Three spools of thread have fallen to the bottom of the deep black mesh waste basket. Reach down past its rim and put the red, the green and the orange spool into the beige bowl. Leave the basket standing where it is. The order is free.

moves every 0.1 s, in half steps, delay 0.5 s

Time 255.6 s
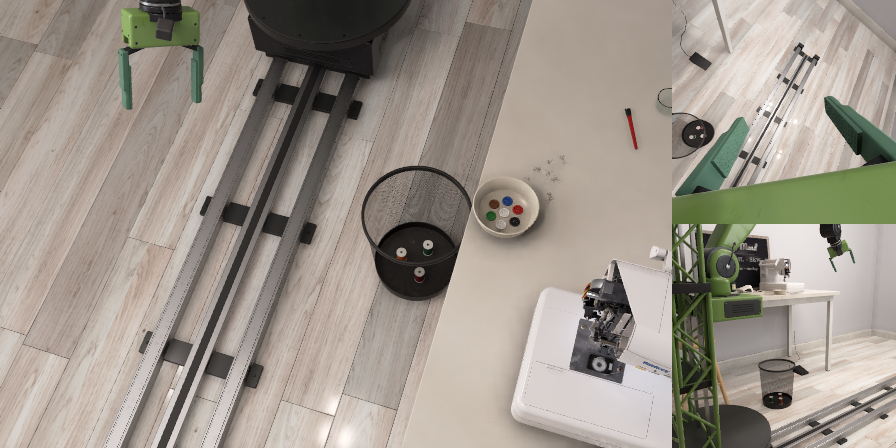C563 R406775451487577438416458466104e431638563

hold
B499500504
B498500514
B496500528
B494500542
B492500554
B490501563
B489501570
B489501574
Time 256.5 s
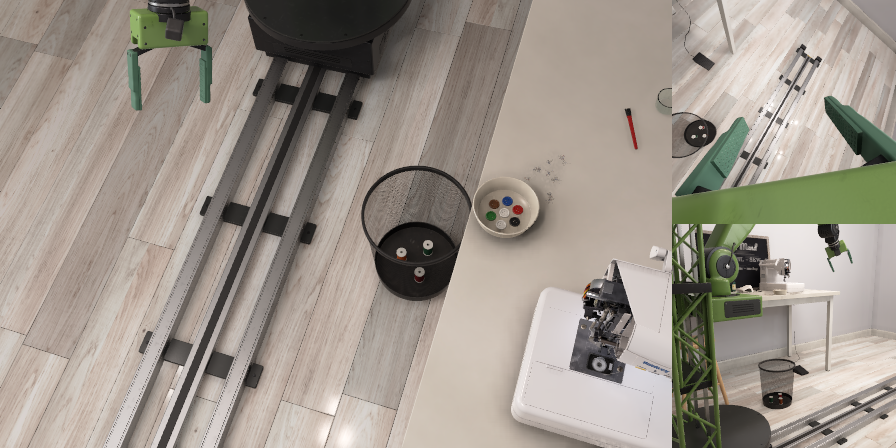C563 R412775450488577438417458463104e433638563

B489503576
B490503574
B490503569
B492504562
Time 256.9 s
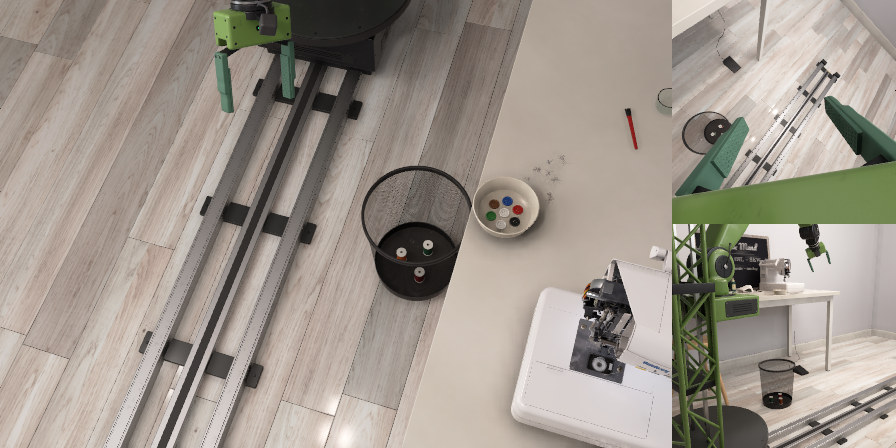C563 R452775449499578437424458450104e451638564

B493504553
B494502541
B496502528
B499501514
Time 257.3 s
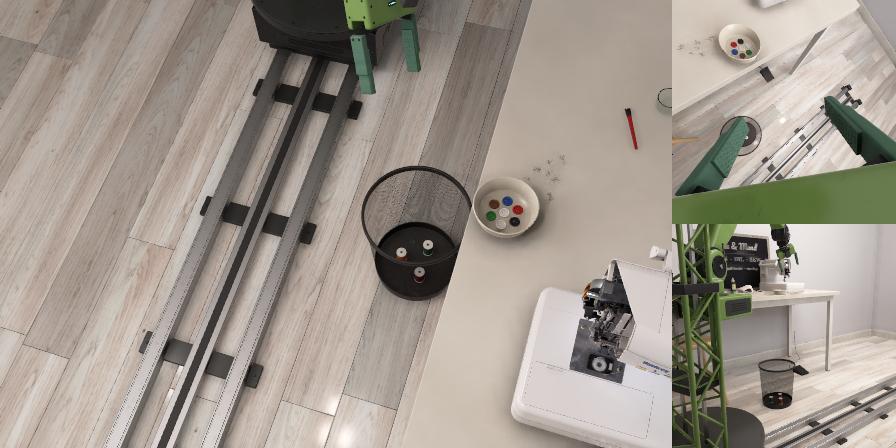C563 R504775458513578438437458435104e479638569

hold
hold
hold
hold
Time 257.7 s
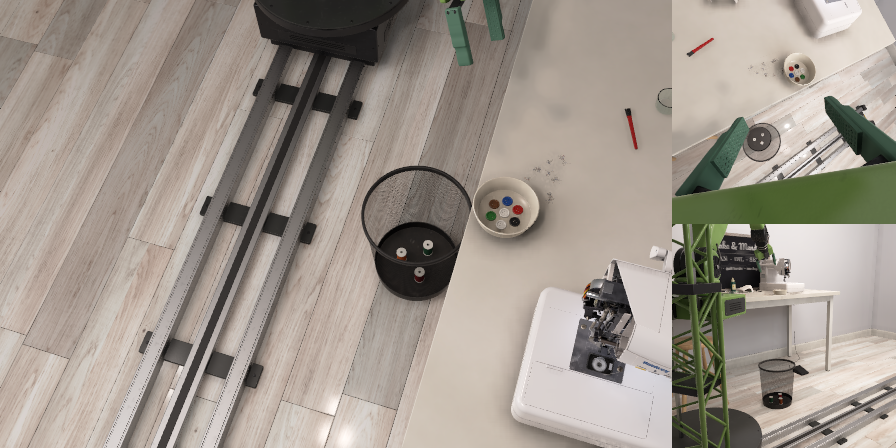C563 R538775469521577441447458426104e498638577

hold
hold
R488532502500502500492
R472564504501502502500
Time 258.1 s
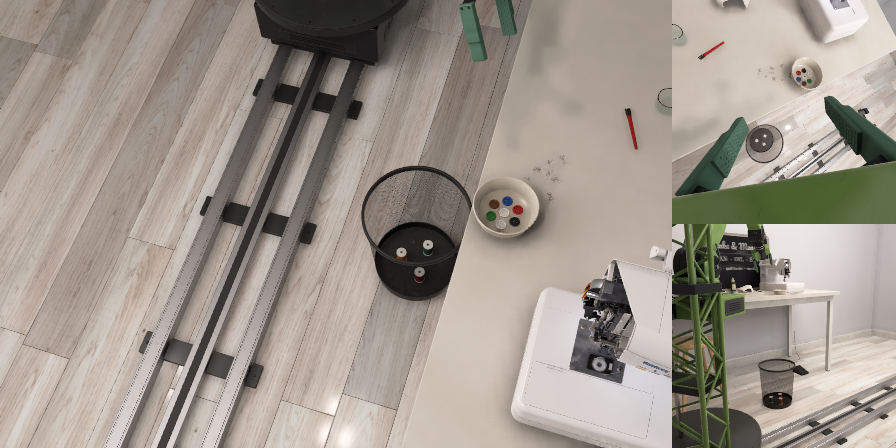C563 R541775470522578441448458425104e501638578

R462590505502502504500
R458598507502502504500
R457604510503500505500
R456606508502498508500
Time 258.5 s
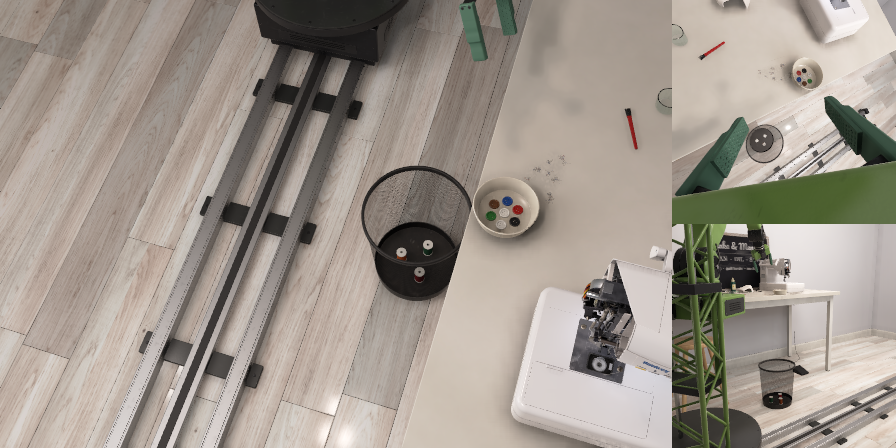C563 R541775471522577441448458426103e501638578

R456604508502496508500
R459606509505496509500
R462606509505496509500
R463606507502494508500
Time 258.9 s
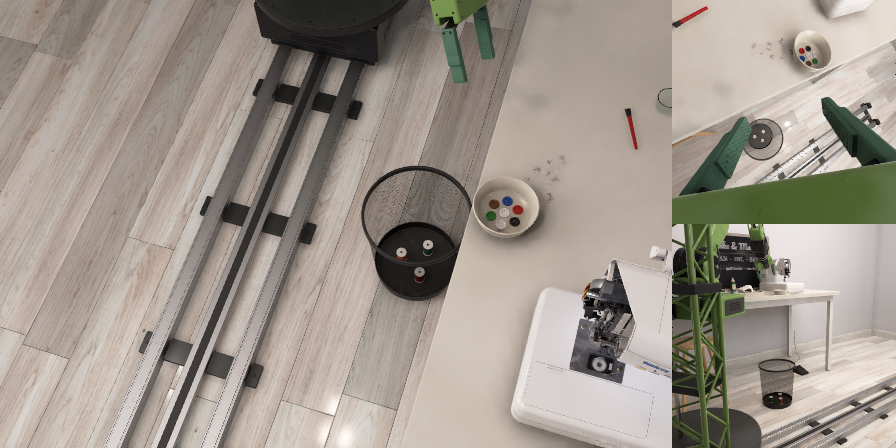C563 R533795472520579442448458426096e501645568

R462608505502494508500
R465606507500496509500
R467606507499496507500
R467608507499494507500
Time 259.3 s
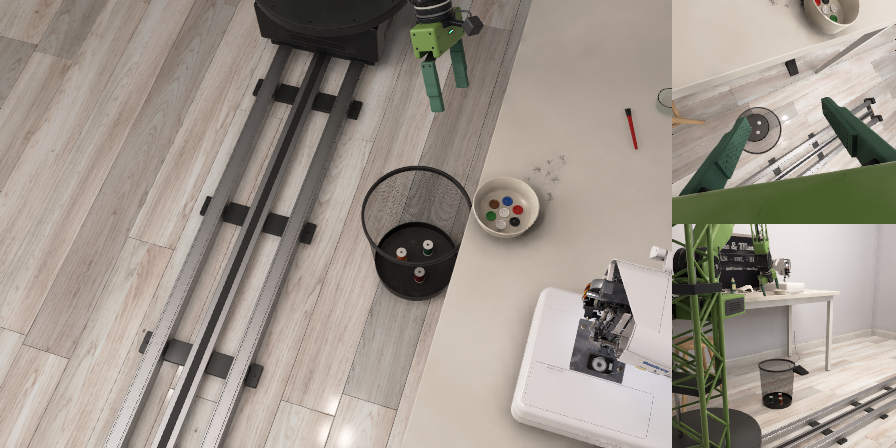C563 R524817474516581444453457423096e501658554

R469608506499494507500
R475608504498494505500
R475608504499494507500
R476610506504492507500
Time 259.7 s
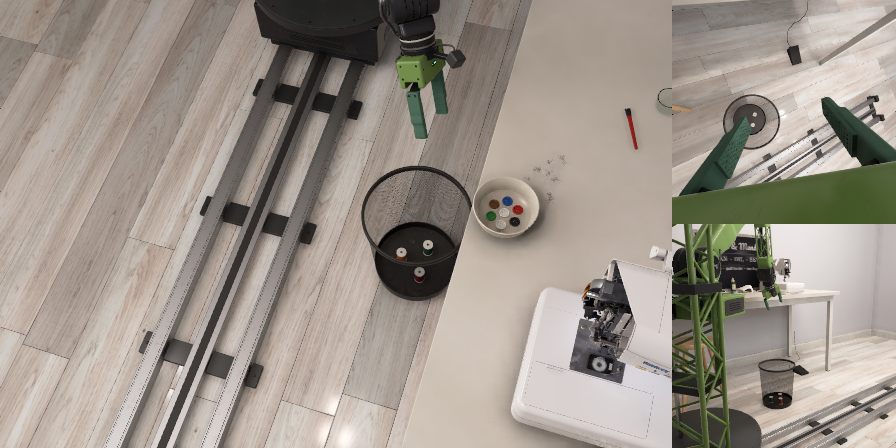C563 R516841475514582445459454421096e500674539

R478612510514492508500
R478612510525492512500
R484612513532492512500
R485610515536492512500
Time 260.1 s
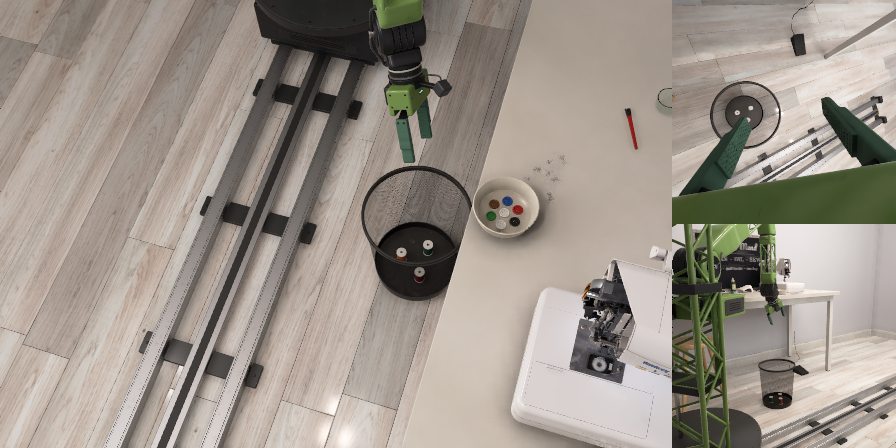C563 R510864476512583445464452420096e499694526

R485610515536492512500
R487610514535492510500
R489612513536494508500
R491608512535494506500
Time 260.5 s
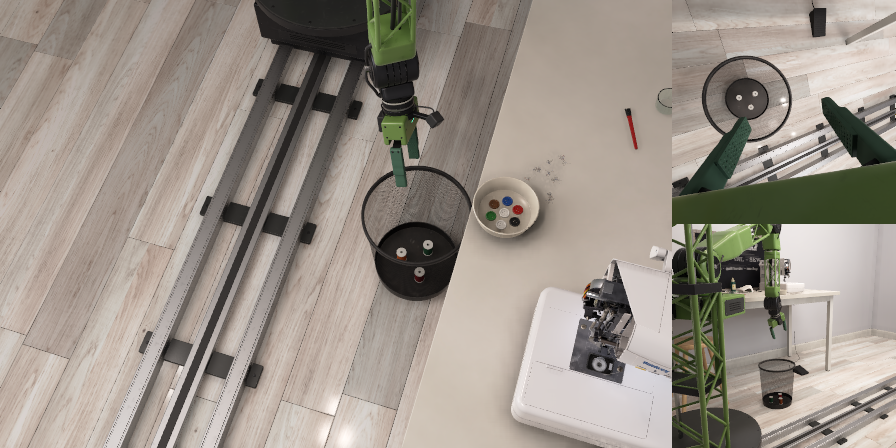C563 R505888478509590457473461412096e498714516

R494600510525496504500
R498586505515498503500
R499552503507500501500
R500518500503500501500
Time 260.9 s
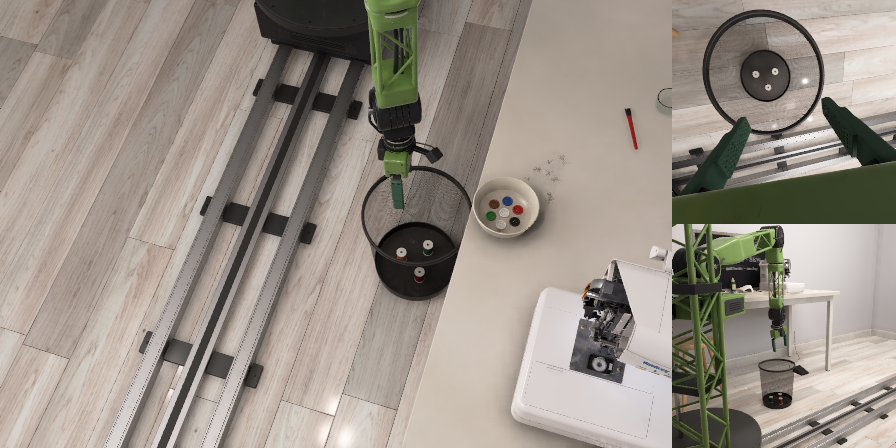C563 R502912481503598483481484403096e497733509

hold
hold
R499534503
R498572505
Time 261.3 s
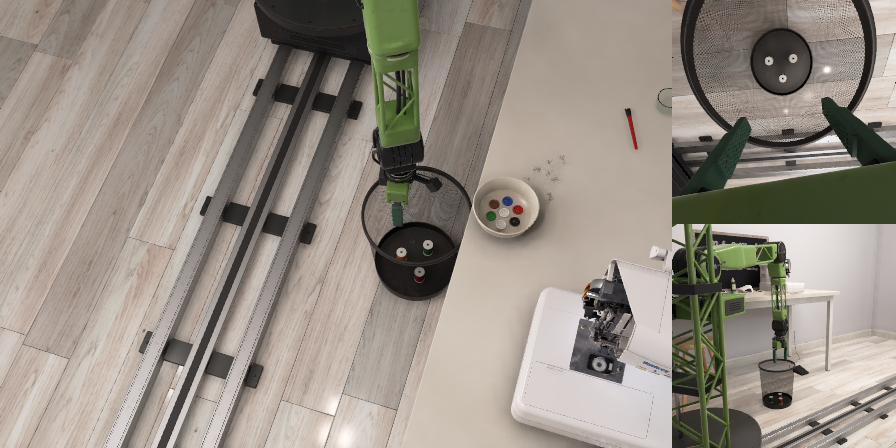C563 R501932483500600500483500401096e497754505

R498600505
R499602503
R499608503
R499608503
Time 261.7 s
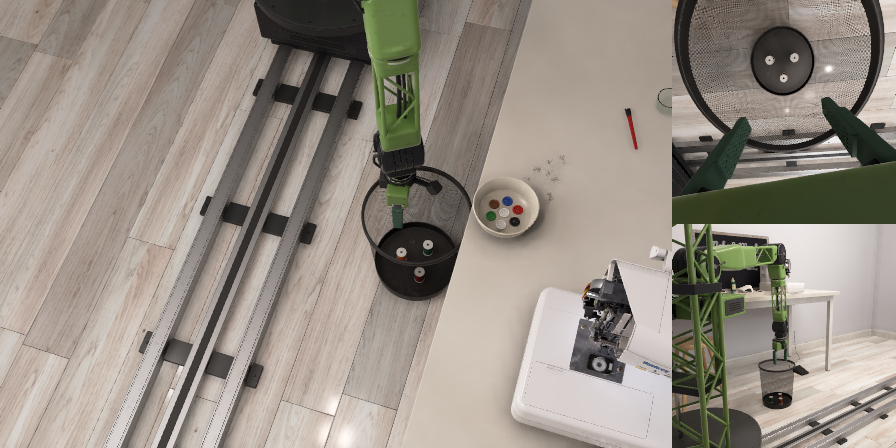C563 R501933483500600500483500401096e497756505

R499606503
R500608500
R500608500
R500606500
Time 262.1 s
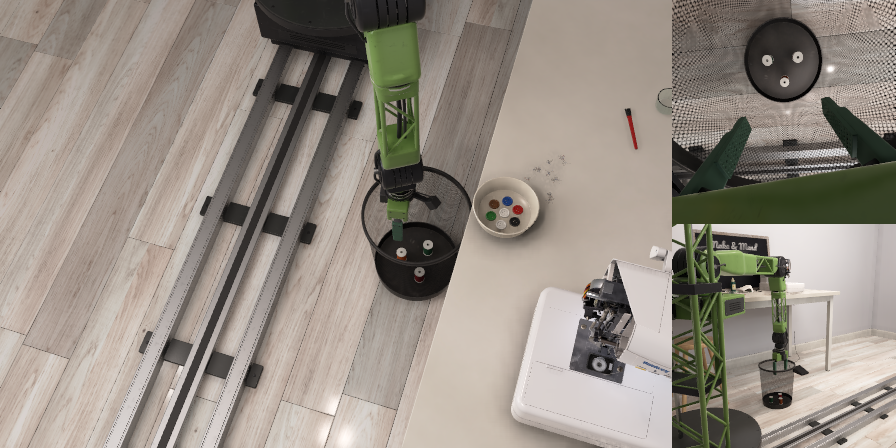C563 R501955484500600501483501401096e497774503

R500598500
R500590500
R500578500
R500566500
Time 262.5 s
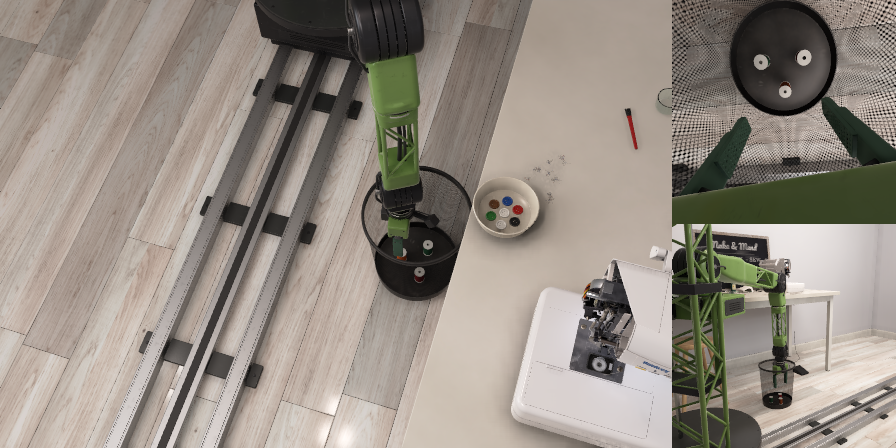C563 R501978484500600501483501401096e497798504

R502550499
R502536499
R500520500
hold
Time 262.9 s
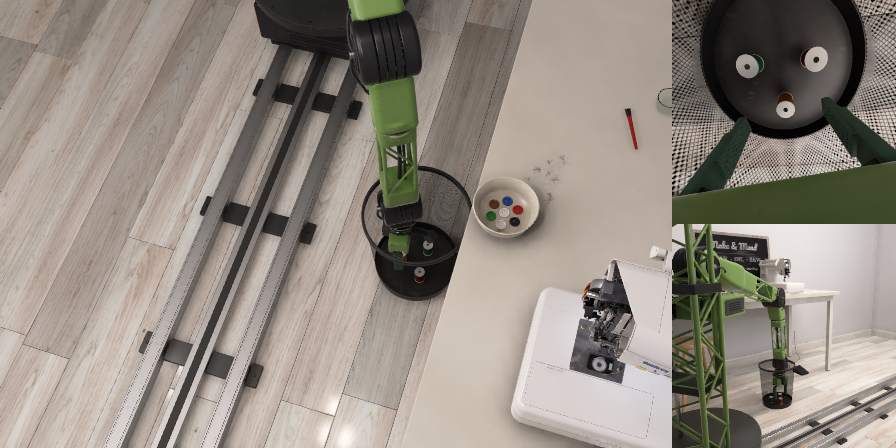C563 R501998484500600501483501401096e496820508

hold
hold
R498500501500500500460
R497500499500500500460
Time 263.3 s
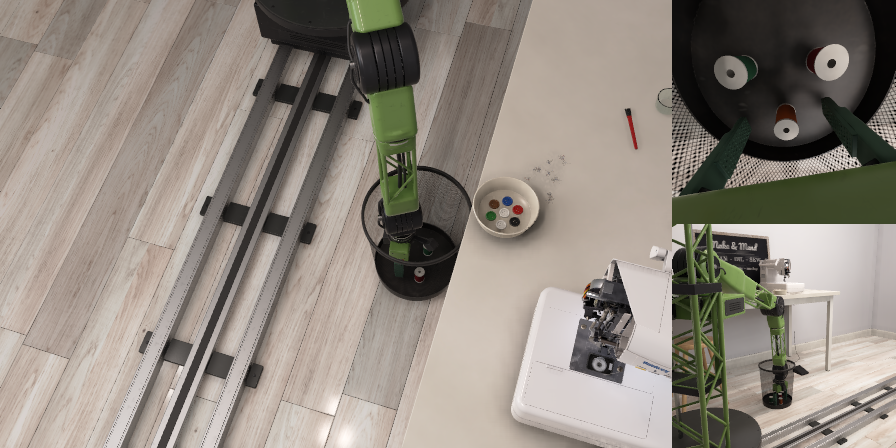C563 R501999484500600501483501401096e496833512

R497500499500500500460
R498500501500500500460
R500500500500500500460
R500500500500500500460
R500500500500500500463
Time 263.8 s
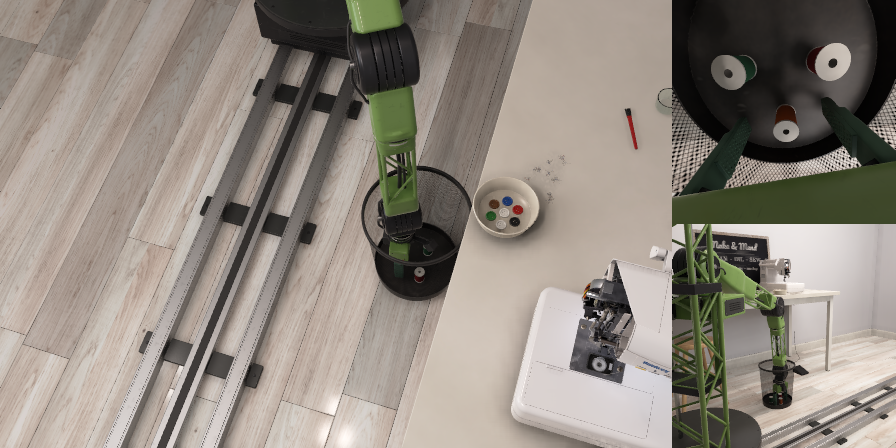C563 R501999484500600500483500401092e496833512

hold
hold
hold
R500464500
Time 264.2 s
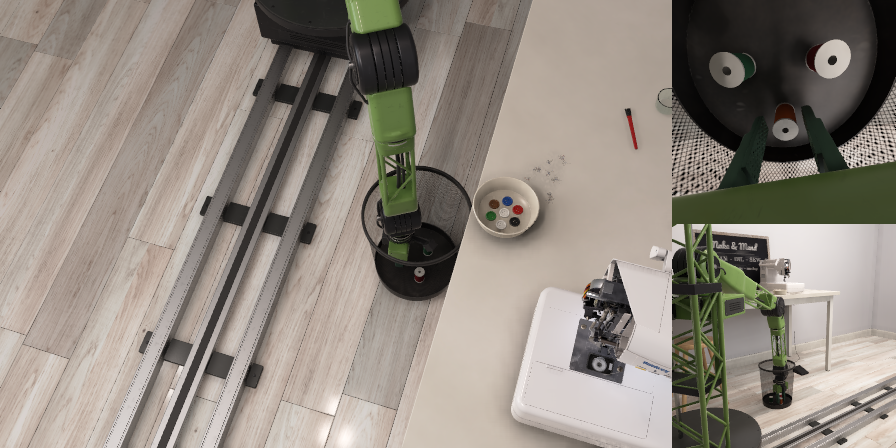C563 R500999484500600500483500401037e495833512

R500428500
R501398497
R500394500
R499384498
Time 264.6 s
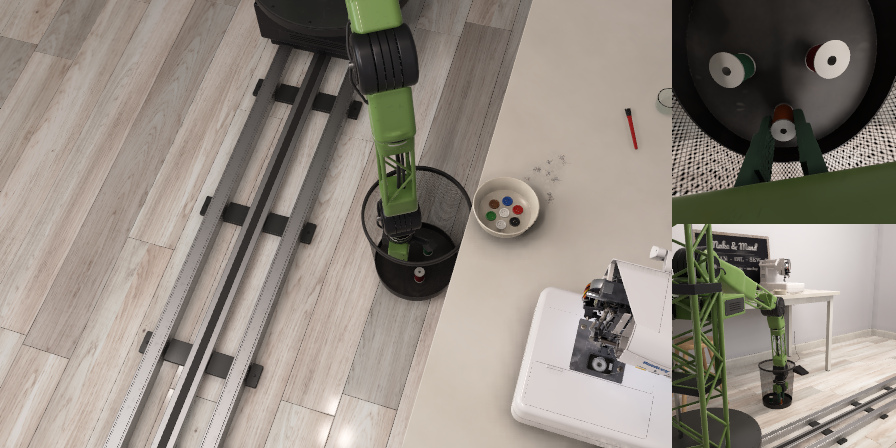C563 R500999484500600500483500401024e495833512

R500384500
R500384500
R500386500
R500386500
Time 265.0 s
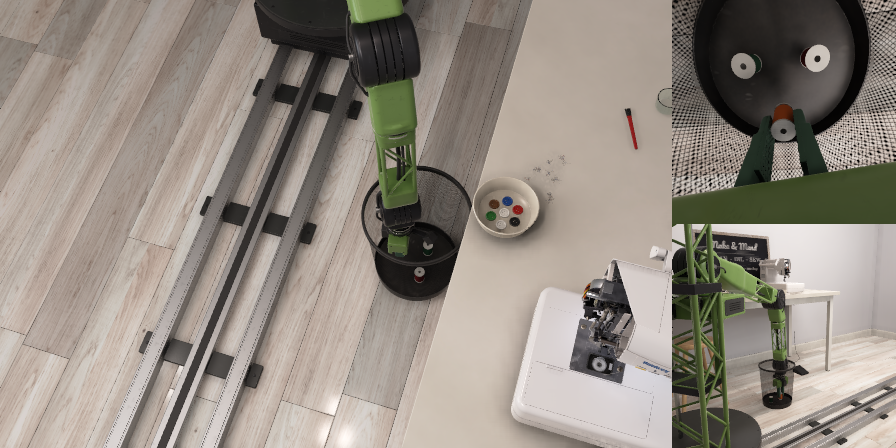C563 R500996484500600500483500401024e496820508

R499384498499500498500
R500384496490498499500
R501386493480498497500
R503386489472496495500
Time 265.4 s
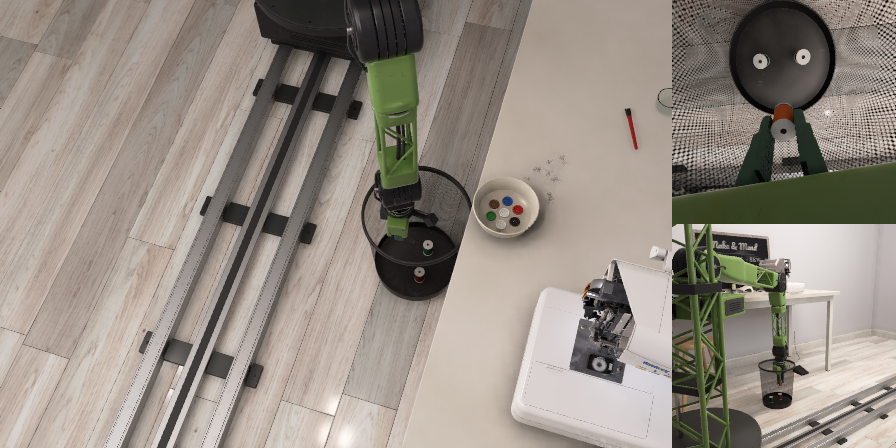C563 R500971484500600500483500401024e497794504

R502386487467496493500
R502386487463494495500
R502386487461492496500
R504386486461492496500
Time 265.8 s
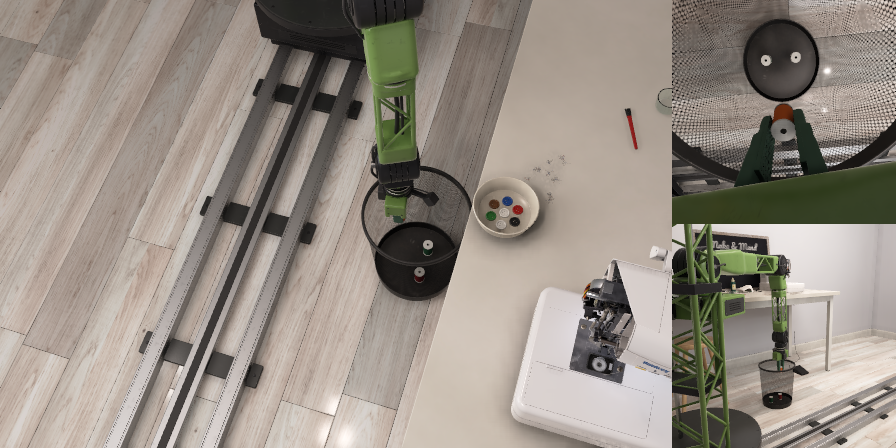C563 R500947484501600496484497401023e497769503

R503386485462492498500
R504386486469490501500
R504384486478490501500
R505384488488490502500
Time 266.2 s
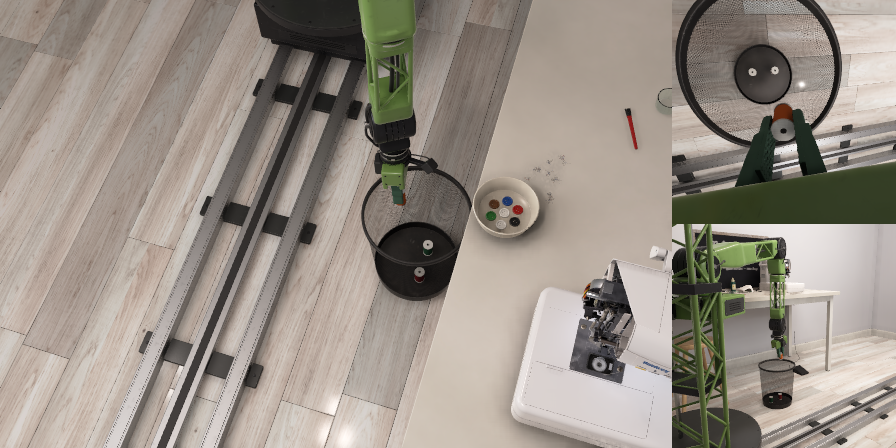C563 R501922481505596473486474404023e496746506

R505386488494490506500
R507388487497490506500
R508388486498490505500
R509388484501490506500
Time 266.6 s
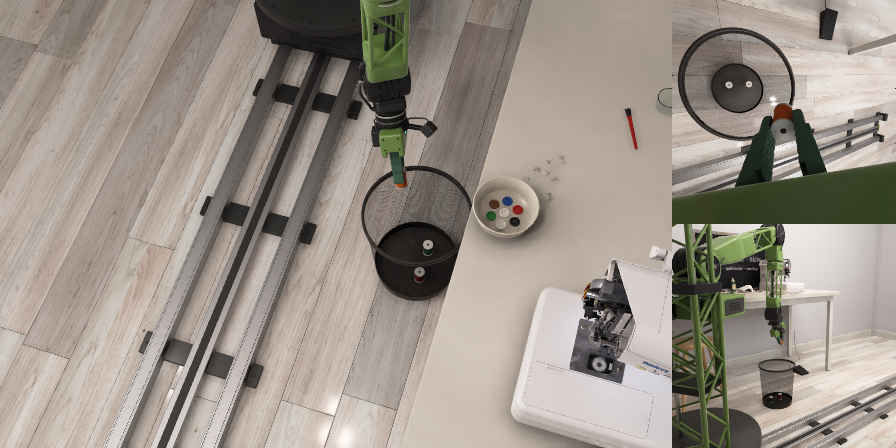C563 R501897479509586449492450414023e496727511

R510388481499490507500
R513390477498490505500
R515392474498490505500
R517392468498490505500
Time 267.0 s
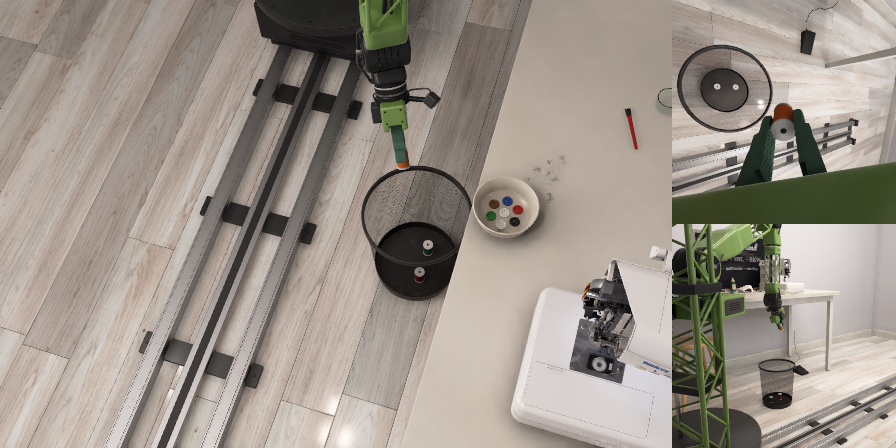C563 R503872476511582444500444417023e495705519

R520394462498490505500
R524396457498488505500
R529400452497488506500
R530406447499488507500
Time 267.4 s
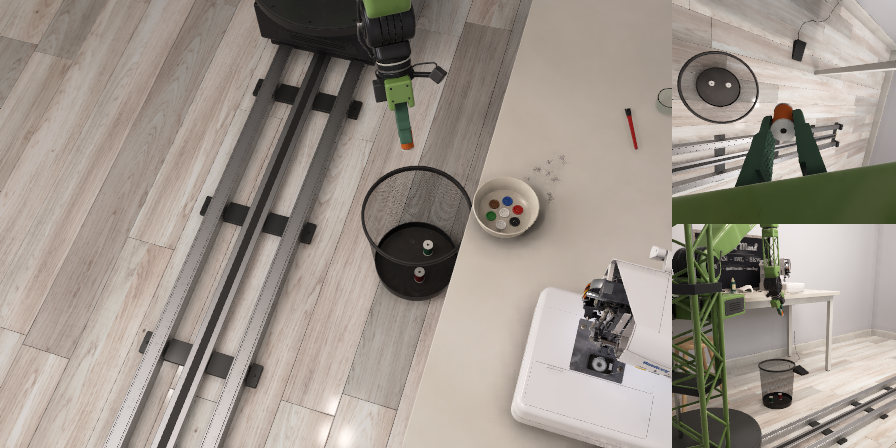C563 R505848472511582444509444418023e493683531

R535416442504490507500
R529438448508492507500
R523458458513492507500
R519470464515492506500
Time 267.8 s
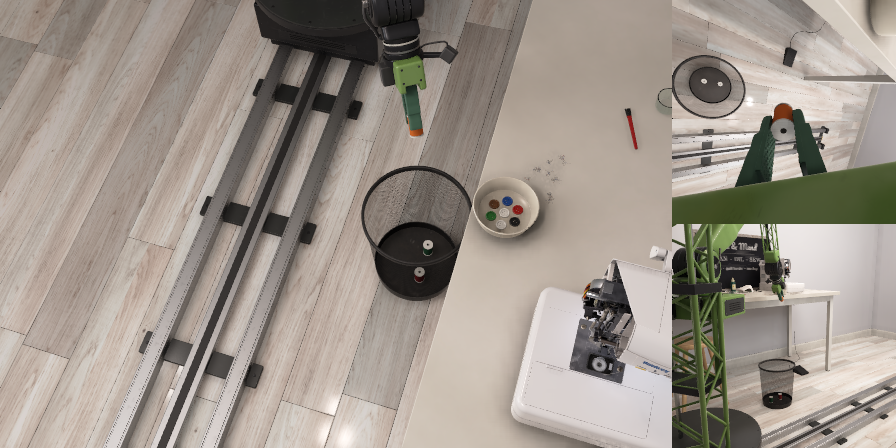C563 R509826464512582445518443420023e493667543

R522470465516494505500
R531470453522492506500
R537470439528490510500
R542478431532490512500
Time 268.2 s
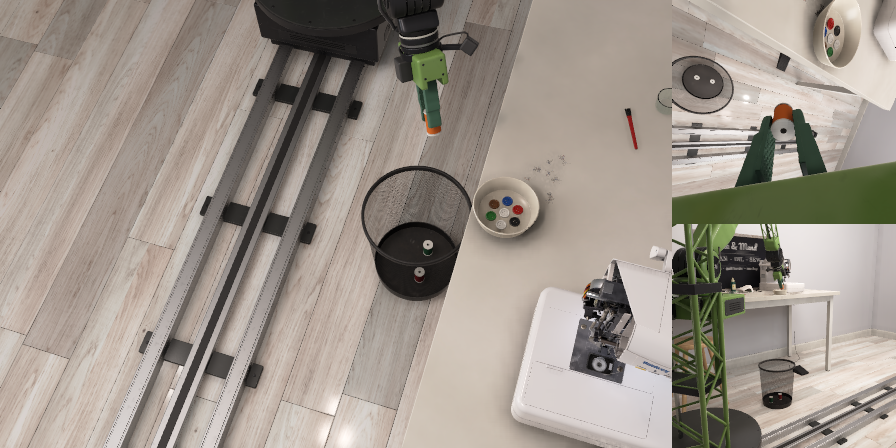C563 R516808453512584448527447420023e494660550

R542488431531492511500
R542500434530492509500
R536512437529494507500
R535522440527496508500
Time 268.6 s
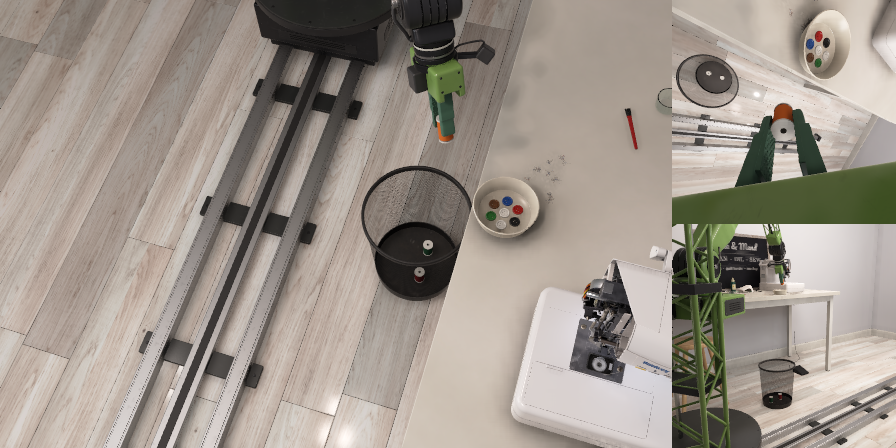C563 R521801445510591460534459415023e496662549

R535532442522496506500
R532542446514496504500
R519534464507498501500
R508518486
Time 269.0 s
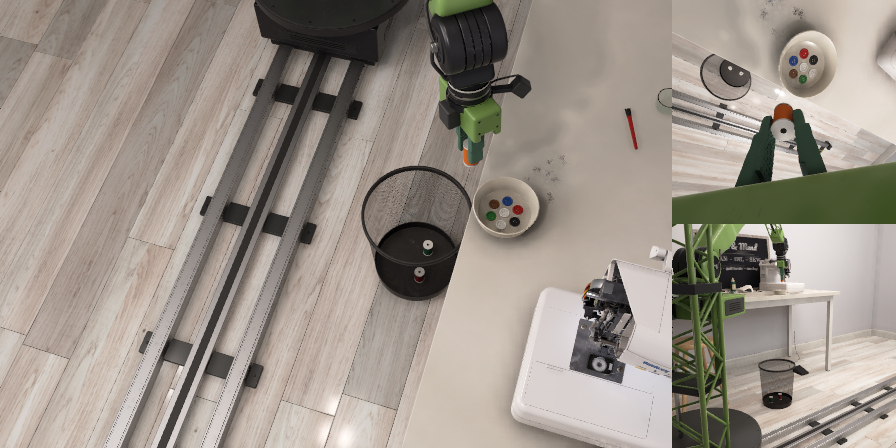C563 R530798430505598483542482411023e502677537

hold
hold
R500502500
hold
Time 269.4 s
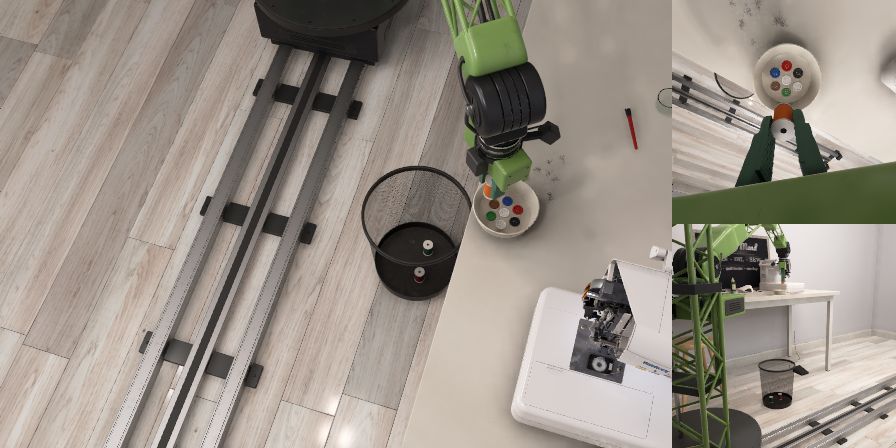C563 R537803418500600499545499411023e508702524

hold
R499500498
hold
hold
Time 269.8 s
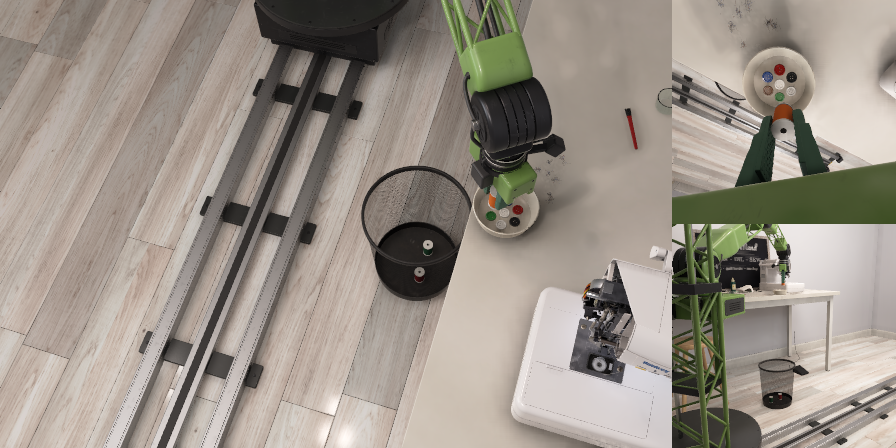C563 R538806416501600500545500411023e508706522

hold
R501520502
R503538505
R504548503
R501542502
R500538500
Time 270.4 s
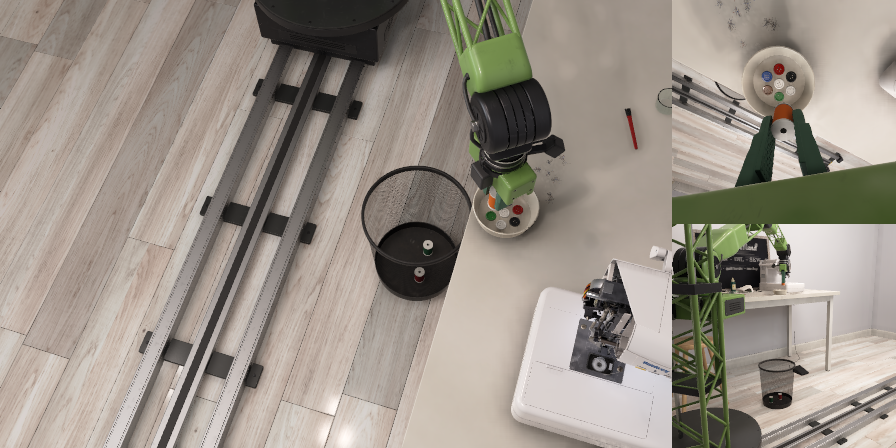C563 R538806416501600500545500411023e508707522

R500532500
R500524500
R500520500
hold
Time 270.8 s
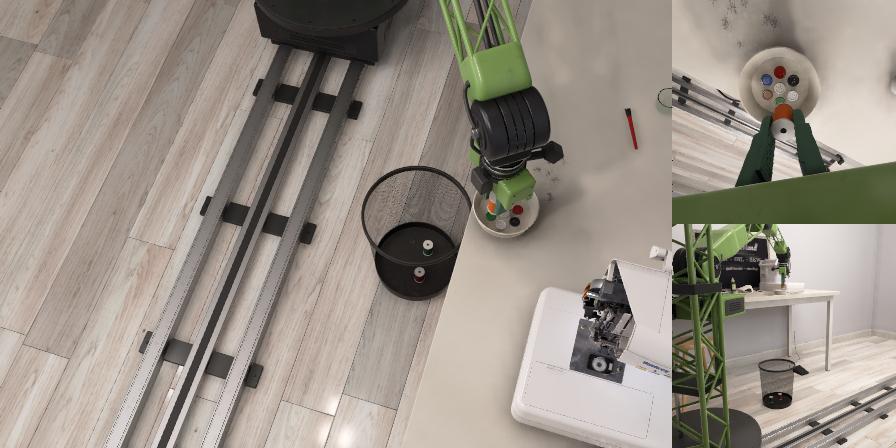C563 R539812416500600500545500411023e509709521

R500504500500500500513
hold
hold
hold
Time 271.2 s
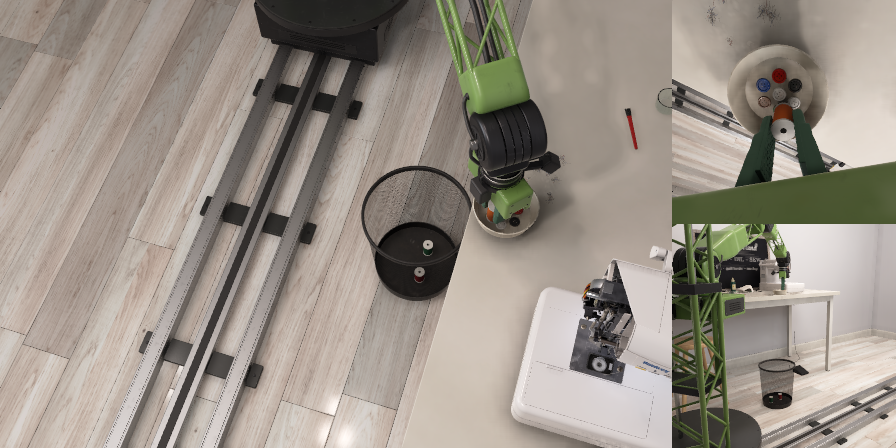C563 R539819416501600500545500411023e509712519

hold
hold
R500468500
R497434504498500501500
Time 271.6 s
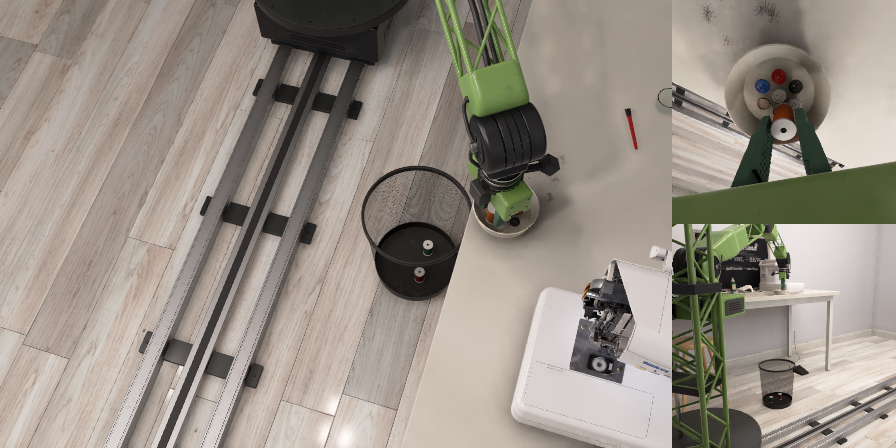C563 R539820416501600500545500411034e509713519

R489414522495500498500
R480422543489498497539
R471438555482496496500
R470456557477494495500
R467476561472492495500
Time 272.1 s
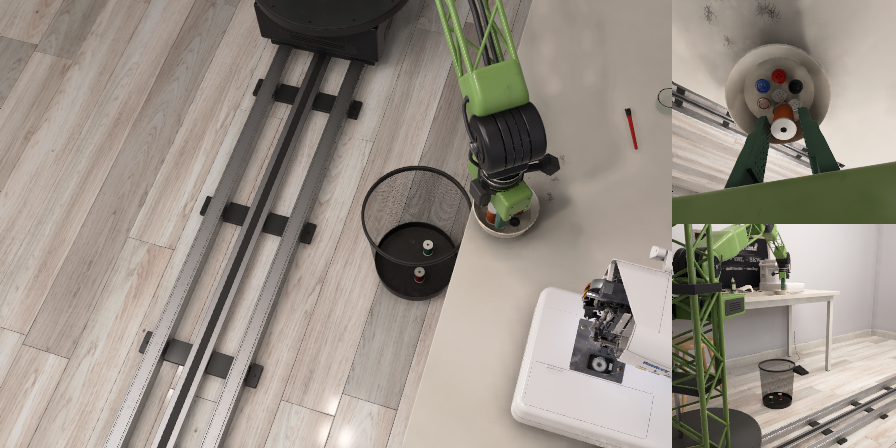C563 R539819416500600500545500411036e509712520

R464488568469490494500
R463502570468486495500
R462520568467484498500
R466536564467482502500
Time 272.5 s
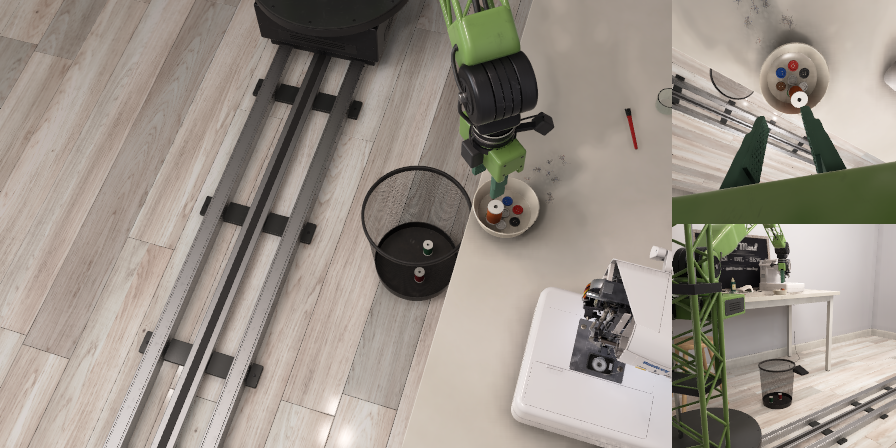C563 R535802424502600492547492412048e505690530

R469550556467482502500
R473562551470482503500
R472576549476482506500
R477588546483480511500
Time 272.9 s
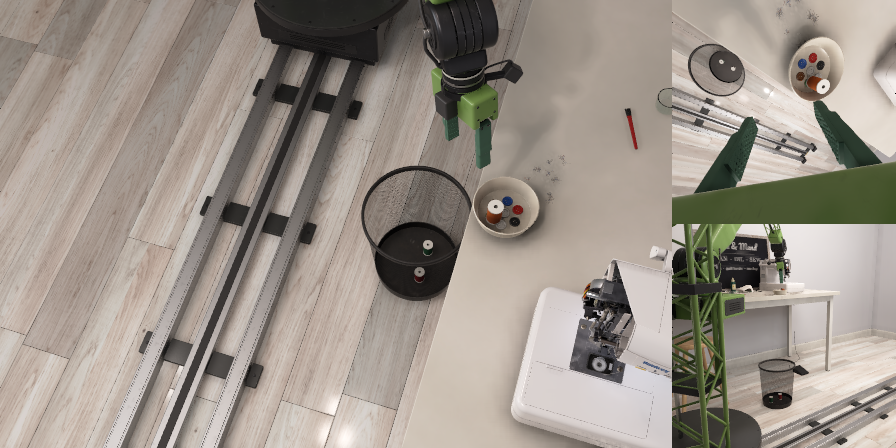C563 R527800438508595470552470420075e499668544

R479598541492480514500
R481604536496480514500
R482606530497478515500
R487608526497478515500
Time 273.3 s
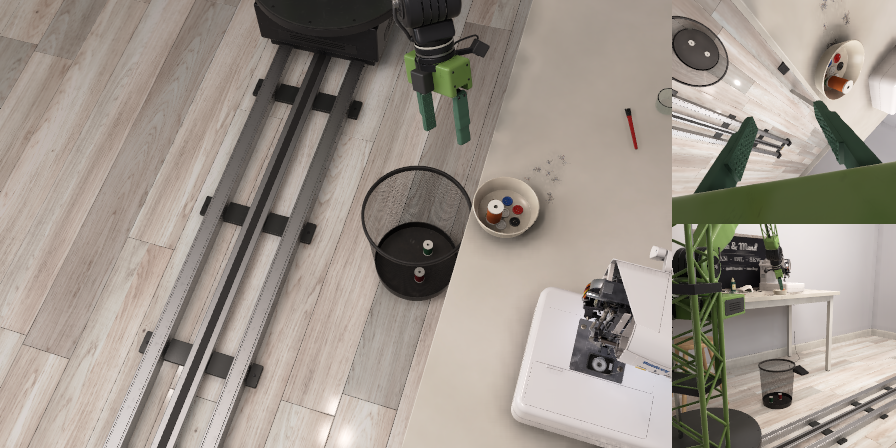C563 R520810450512585449562453437075e496662549

R491608521497480515500
R492610518497480515500
R492610515497478515500
R494612510499478514500
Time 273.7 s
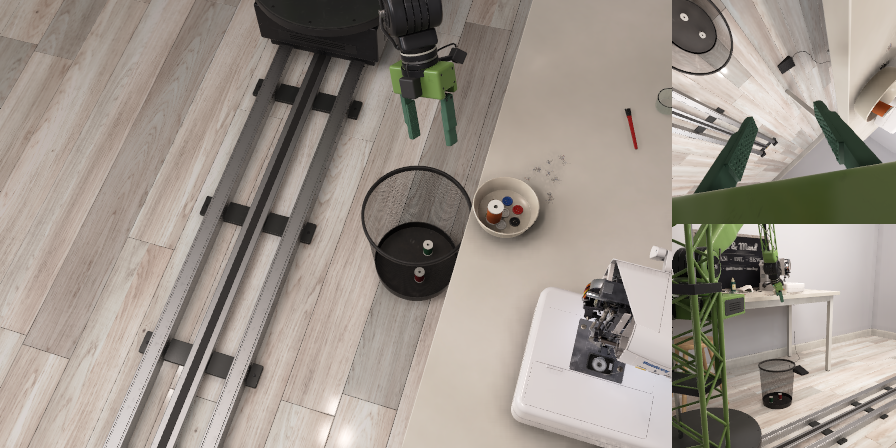C563 R516830459513582444575455452075e497672540

R496612509500478516500
R498612508504478516500
R498610508514480517500
R496608509521480518500
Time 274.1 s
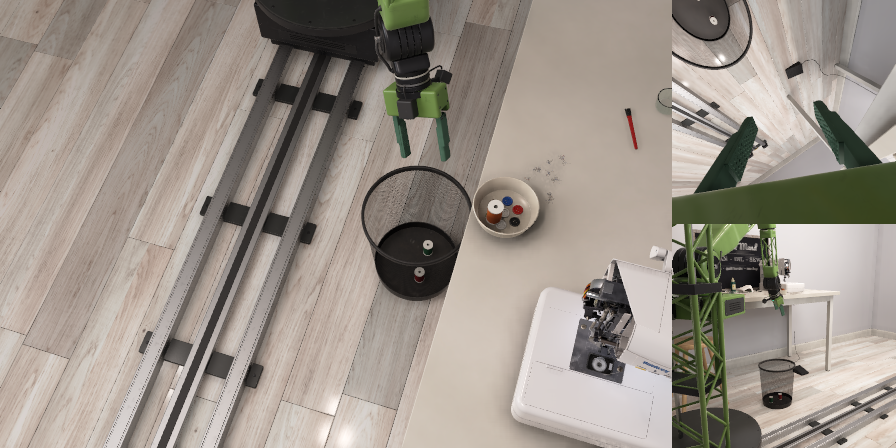C563 R513853464513582444586463466075e499690528

R499606510525478516500
R498606508526478515500
R499608507528480514500
R501610506530482513500
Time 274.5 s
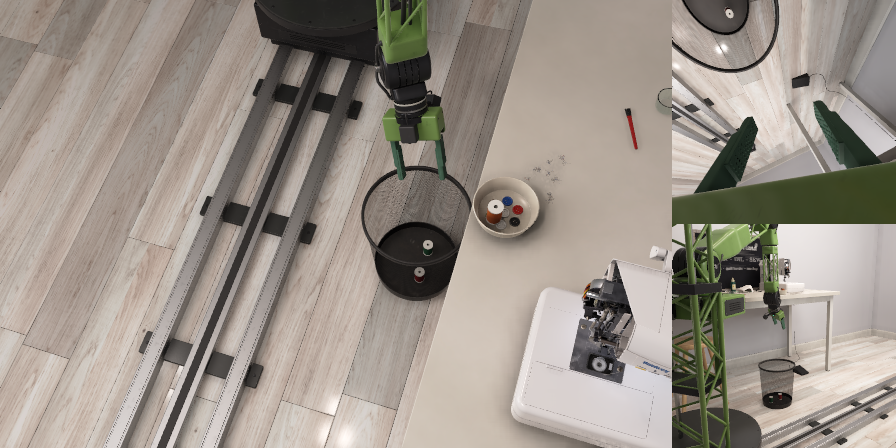C563 R513877466512584447595474481075e501710518

R498612505531484511500
R500608504527488508500
R501600502519494506500
R503578501511496503500
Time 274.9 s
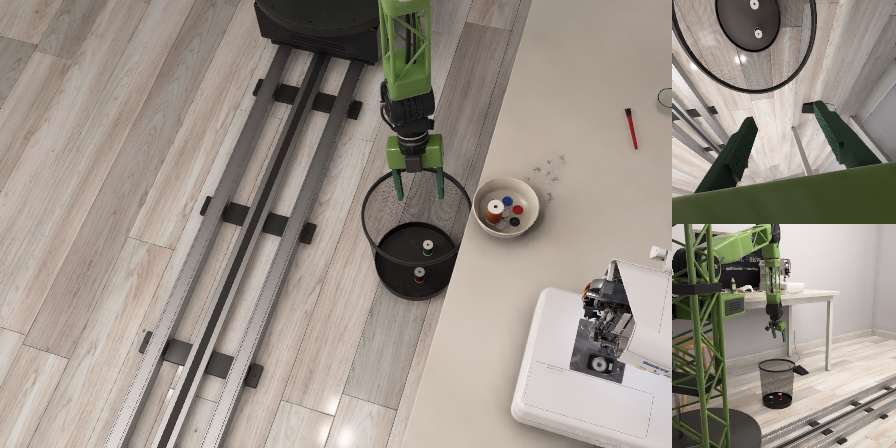C563 R512901468509593464599488493075e502728512

R500540500
hold
hold
R499534498500498500500
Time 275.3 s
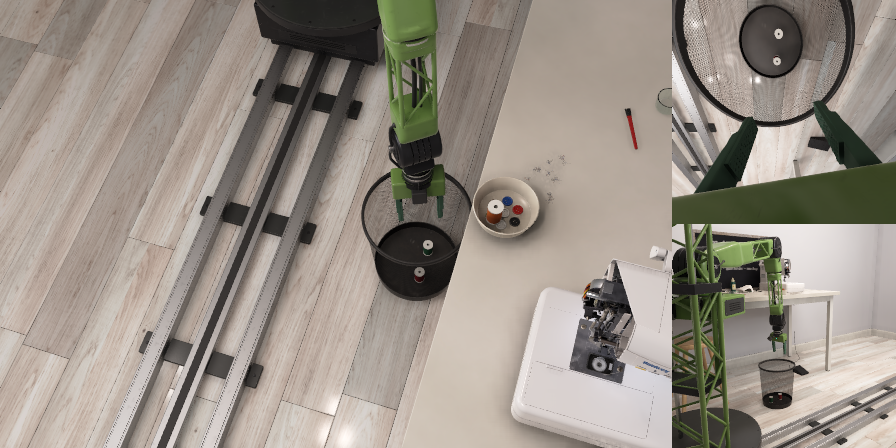C563 R512925469503599485600497503075e503750507

R501570497500494500500
R501596497500490500500
R501598497498486501500
R499606498499484503500
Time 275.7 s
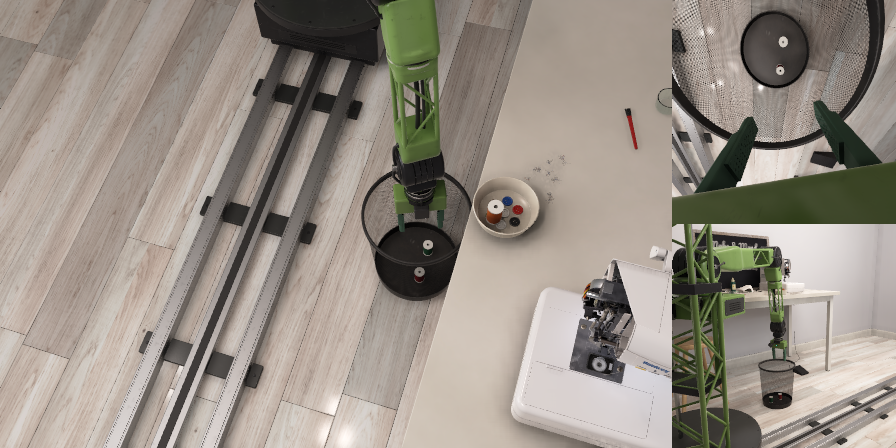C563 R512935469502599490600498505075e504760505

R500606500498484501500
R500606500498488501500
R499606498498492501500
R500606500
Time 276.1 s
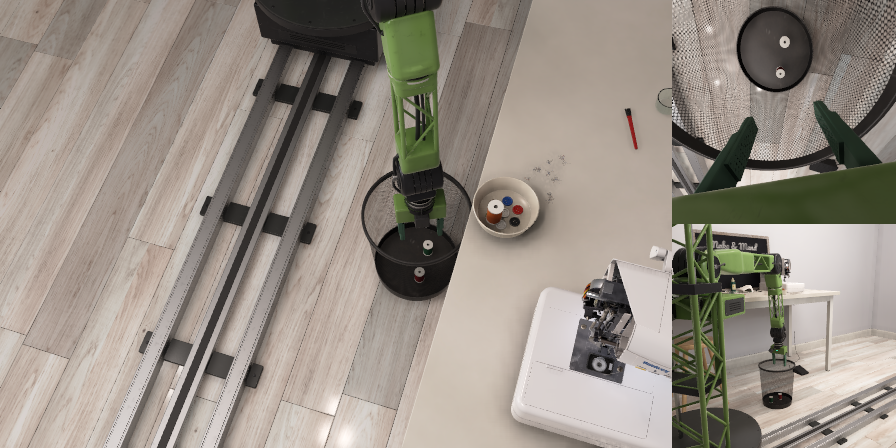C563 R512947469502599490600498509075e504773505

R500602500
R500596500
R500586500
R500574500
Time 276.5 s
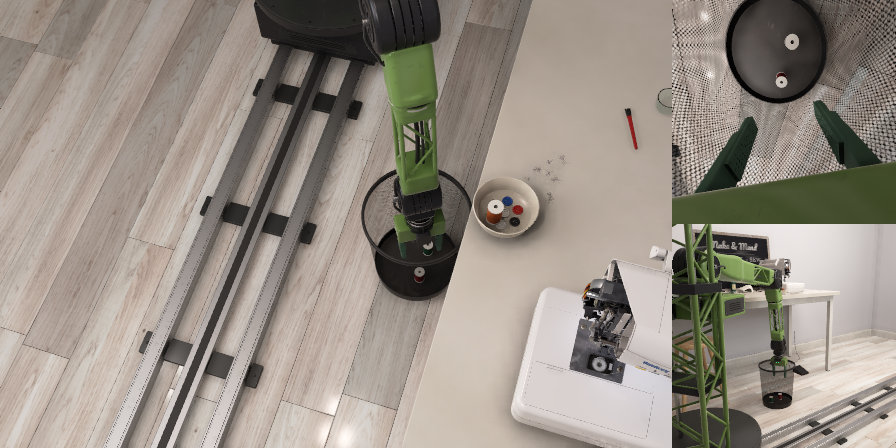C563 R512970469502600490598500520075e504796505

R500562500
R499548498
R500536500
R500518500
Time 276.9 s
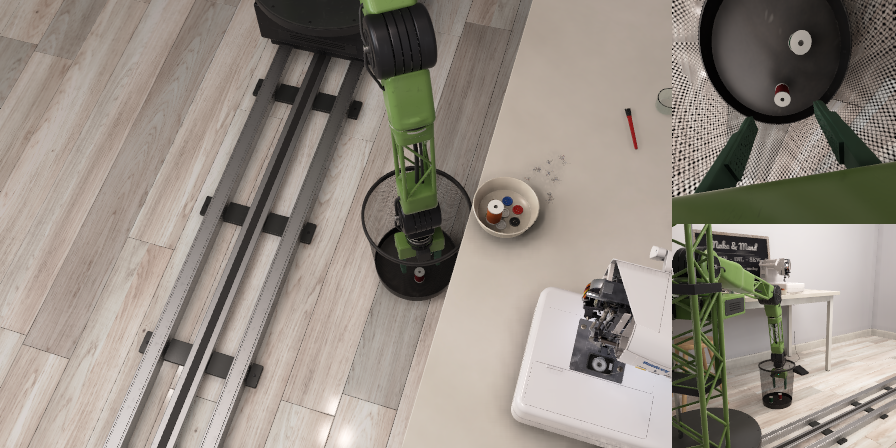C563 R512992469502600490598500522075e503819509

hold
R501498497
hold
R500500500500498500460
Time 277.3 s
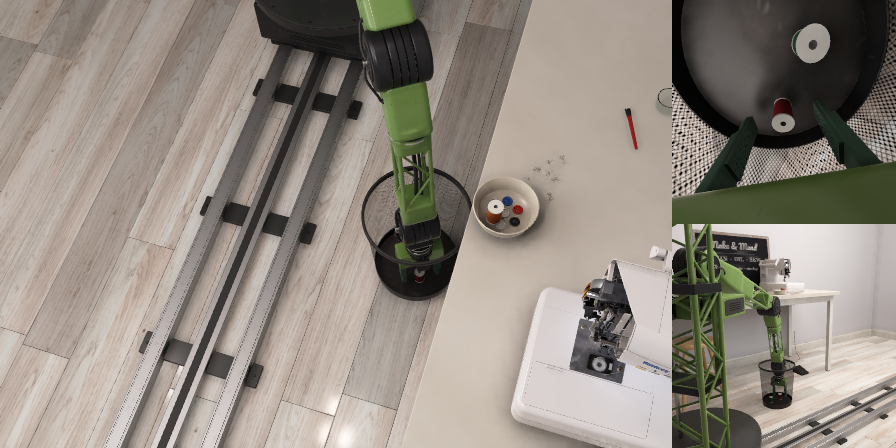C563 R512999469502599490598500522075e502834514

R499500498500498500460
R499500498500500500460
R499500498500500500460
R501500497500500500460
